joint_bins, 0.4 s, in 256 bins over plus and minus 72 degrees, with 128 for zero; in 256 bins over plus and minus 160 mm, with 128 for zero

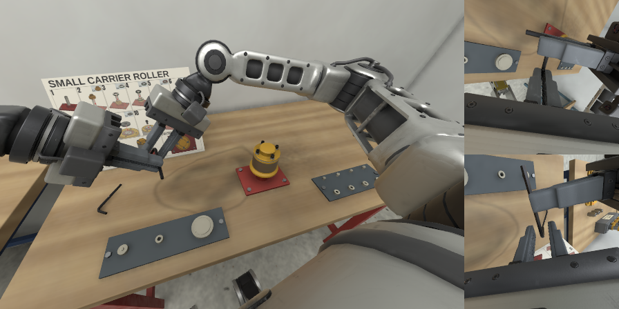R joints 88 42 -79 111 110 -58 -114, 400 1 199, -1 71 -70, 0 70 71, 22. L joints 96 47 -85 123 110 -52 -106, 353 6 208, 1 -71 -71, 0 -71 71, 4. Torso joints 365. Base. Camera 113 -37 422, 64 -32 -70, -45 -89 0

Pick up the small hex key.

128 128 128 128 128 128 128 0 128 128 128 128 128 128 128 0 128 128 128 128
